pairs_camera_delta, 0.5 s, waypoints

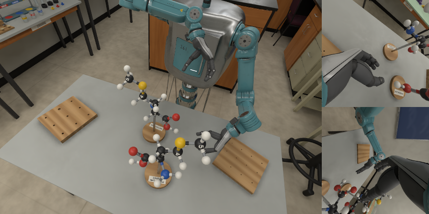R 147 -143 707, -41 90 12, 90 43 -10, 88, tips 15 -5 125, 24 98 126, 6 98 125. L 172 150 751, -88 -6 46, 5 -100 -2, 36, tips 15 -21 125, 24 -72 126, 7 -73 126. Base. Camera 779, 5 -64 -77

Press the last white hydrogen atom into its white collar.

R: position x=+9 y=-27 z=-18 rotation rx=+0.1 ry=+0.1 rz=+0.0 grip=-1 thumb thumb_x=+0 thumb_y=-1 thumb_z=+0 index index_x=+0 index_y=+0 index_z=+0 middle middle_x=+0 middle_y=+0 middle_z=+0 | L: position x=+0 y=+0 z=+0 grip=+1 thumb thumb_x=+0 thumb_y=-1 thumb_z=+0 index index_x=+0 index_y=+0 index_z=+0 middle middle_x=+0 middle_y=+0 middle_z=+0 | base forward=+0 left=+0 turn_left=+0.0
